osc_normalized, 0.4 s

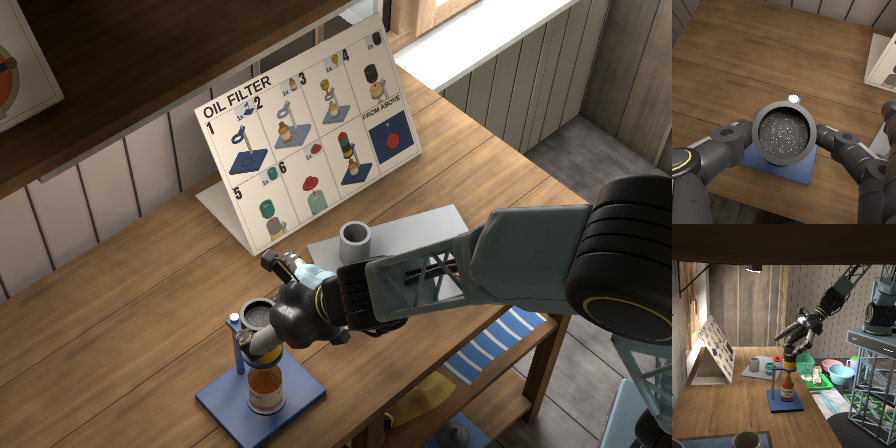R 678 6 251, 65 -11 -75, -17 -99 0, 52, tips 0 -39 176, 30 99 175, 0 36 178, -30 99 175. Camera 249 719 1480, 26 -58 -77, -91 -42 1

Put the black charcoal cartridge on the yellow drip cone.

[0.000, -0.001, -0.070, 0.000, 0.000, 0.000, 0.51, 0.000, 0.000, 0.000, 0.000, 0.000, 0.000, 0.000, 0.000, 0.000, 0.000, 0.000, 0.000]
